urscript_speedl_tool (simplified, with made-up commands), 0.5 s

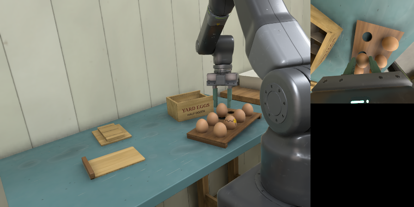R 223 334 942, -8 98 -18, 91 0 -42, 40. Base. Camera 405, -3 30 95, 99 11 0

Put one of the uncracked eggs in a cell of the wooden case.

speedl(in_tool([-0.014, -0.092, -0.131, 0.00, 0.00, 0.00]), a=5)
rq_move(168)
set_base([0.000, 0.000, 0.000])
